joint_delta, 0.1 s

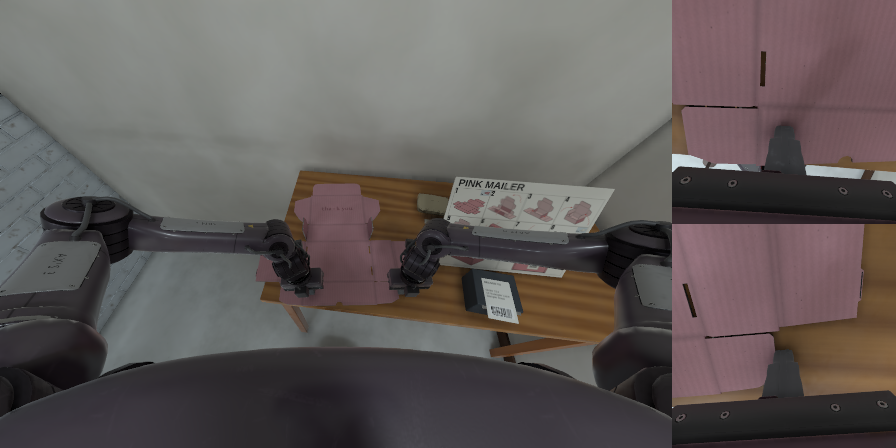R joints 68 50 -107 107 -61 -24 143, 357 -207 12, 0 -1 -100, 2 -100 1, 0. L joints 71 34 -111 105 -54 -20 155, 355 77 15, 1 -15 -99, 1 -99 15, 0. Torso joints 810. Base. Head 0 55. Camera 124 -2 711, 57 0 -82, 0 -100 0

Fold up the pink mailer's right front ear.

R501500504502505508499501 L491496496488513500490501 T499 B500500500 E499500
